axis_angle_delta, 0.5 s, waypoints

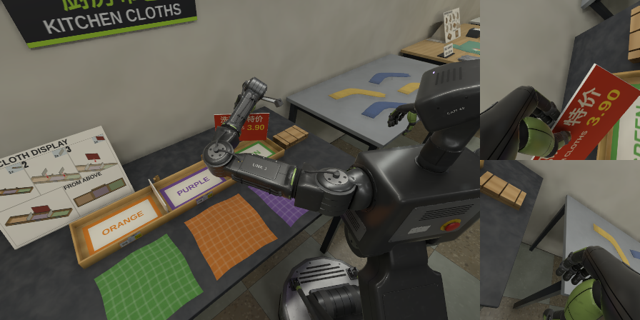R 397 -270 204, 0 1 -100, 98 19 0, 51, tips 14 14 124, 21 80 125, 4 80 125, -12 81 122, -27 83 110. L 568 354 221, 12 33 -93, -96 27 -3, 0, tips 16 -39 124, 21 -54 125, 4 -52 125, -12 -50 121, -28 -49 109. Base. Camera -306 500 764, 74 -11 -66, -16 -99 -2

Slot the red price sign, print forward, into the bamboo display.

right position: 0.0 0.0 0.0; thumb: 0.0 0.0 0.0; index: 0.0 0.1 0.0; middle: 0.0 0.0 0.0; ring: 0.0 0.0 0.0; little: 0.0 0.0 0.0
left position: -6.7 19.0 2.2; rotation: -0.01 -0.02 1.00 26.0; thumb: -0.1 -1.6 -0.7; index: 0.0 1.1 -0.5; middle: 0.1 0.5 -0.3; ring: 0.0 0.1 0.0; little: 0.0 0.0 0.0
base: 0.0 0.0 0.0
